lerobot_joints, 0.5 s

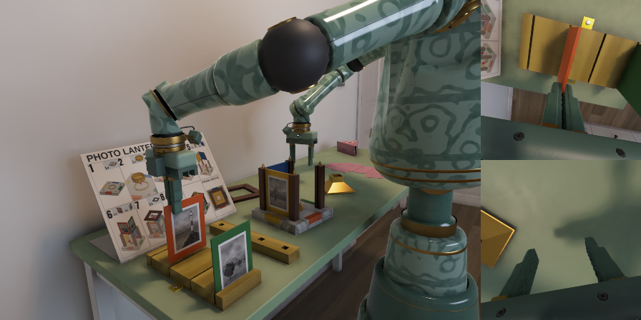R joints 77 56 -113 98 91 -64 -10, 401 -326 86, 0 1 -100, 97 -23 0, 62. L joints 63 50 -73 74 102 -93 -59, 508 378 153, 1 0 -100, -94 34 -1, 2. Torso joints 449. Base. Camera 128 904 394, 39 -89 -23, -92 -39 -5
{"right_j1.pos": 76.9, "right_j2.pos": 55.8, "right_j3.pos": -113.4, "right_j4.pos": 97.6, "right_j5.pos": 91.3, "right_j6.pos": -64.4, "right_j7.pos": -10.2, "right_grip.pos": 57, "left_j1.pos": 63.1, "left_j2.pos": 49.6, "left_j3.pos": -73.1, "left_j4.pos": 73.6, "left_j5.pos": 101.5, "left_j6.pos": -93.4, "left_j7.pos": -59.2, "left_grip.pos": 2, "t1.pos": 448.7, "forward.pos": 0.0, "left.pos": 0.0, "turn_left.pos": 0.0}

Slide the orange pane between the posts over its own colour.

{"right_j1.pos": 76.9, "right_j2.pos": 55.8, "right_j3.pos": -113.4, "right_j4.pos": 97.6, "right_j5.pos": 91.3, "right_j6.pos": -64.4, "right_j7.pos": -10.2, "right_grip.pos": 57, "left_j1.pos": 75.0, "left_j2.pos": 54.6, "left_j3.pos": -72.4, "left_j4.pos": 82.8, "left_j5.pos": 115.7, "left_j6.pos": -111.1, "left_j7.pos": -47.2, "left_grip.pos": 0, "t1.pos": 448.8, "forward.pos": 0.0, "left.pos": 0.0, "turn_left.pos": 0.0}
